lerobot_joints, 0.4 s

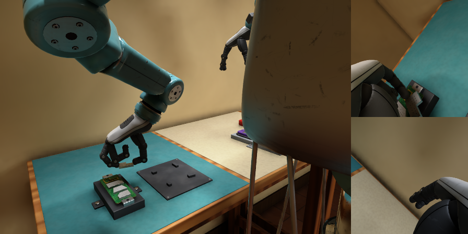R joints 25 27 -9 112 23 -92 18, 491 -285 266, 0 0 -100, 100 0 0, 96, tips 15 -12 123, 21 106 124, 4 106 125. L joints 57 17 -98 75 35 -93 141, 443 177 51, 0 0 -100, -36 -93 0, 19, tips 17 -23 107, 17 -69 108, 6 -45 62. Torso joints 471. Base. Camera -50 381 318, 78 -57 -26, -60 -80 -3
{"right_j1.pos": 24.6, "right_j2.pos": 26.9, "right_j3.pos": -8.9, "right_j4.pos": 112.5, "right_j5.pos": 23.3, "right_j6.pos": -92.4, "right_j7.pos": 17.5, "right_grip.pos": 100, "right_thumb_x.pos": 15.0, "right_thumb_y.pos": -12.0, "right_thumb_z.pos": 123.1, "right_index_x.pos": 21.2, "right_index_y.pos": 105.6, "right_index_z.pos": 124.3, "right_middle_x.pos": 4.0, "right_middle_y.pos": 106.3, "right_middle_z.pos": 125.3, "left_j1.pos": 57.0, "left_j2.pos": 17.2, "left_j3.pos": -98.5, "left_j4.pos": 75.1, "left_j5.pos": 35.5, "left_j6.pos": -93.2, "left_j7.pos": 140.8, "left_grip.pos": 20, "left_thumb_x.pos": 17.2, "left_thumb_y.pos": -22.8, "left_thumb_z.pos": 106.7, "left_index_x.pos": 17.0, "left_index_y.pos": -69.0, "left_index_z.pos": 108.2, "left_middle_x.pos": 6.1, "left_middle_y.pos": -44.5, "left_middle_z.pos": 62.4, "t1.pos": 471.1, "forward.pos": 0.0, "left.pos": 0.0, "turn_left.pos": 0.0}

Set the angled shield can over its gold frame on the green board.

{"right_j1.pos": 24.6, "right_j2.pos": 26.9, "right_j3.pos": -8.9, "right_j4.pos": 112.5, "right_j5.pos": 23.3, "right_j6.pos": -92.4, "right_j7.pos": 17.5, "right_grip.pos": 100, "right_thumb_x.pos": 15.0, "right_thumb_y.pos": -12.0, "right_thumb_z.pos": 123.1, "right_index_x.pos": 21.2, "right_index_y.pos": 105.6, "right_index_z.pos": 124.3, "right_middle_x.pos": 4.0, "right_middle_y.pos": 106.3, "right_middle_z.pos": 125.3, "left_j1.pos": 54.4, "left_j2.pos": 17.0, "left_j3.pos": -92.7, "left_j4.pos": 65.5, "left_j5.pos": 39.7, "left_j6.pos": -95.2, "left_j7.pos": 147.7, "left_grip.pos": 4, "left_thumb_x.pos": 16.7, "left_thumb_y.pos": -26.4, "left_thumb_z.pos": 104.7, "left_index_x.pos": 18.0, "left_index_y.pos": -62.6, "left_index_z.pos": 105.6, "left_middle_x.pos": 6.1, "left_middle_y.pos": -44.6, "left_middle_z.pos": 62.3, "t1.pos": 471.0, "forward.pos": -0.1, "left.pos": 0.1, "turn_left.pos": 0.0}
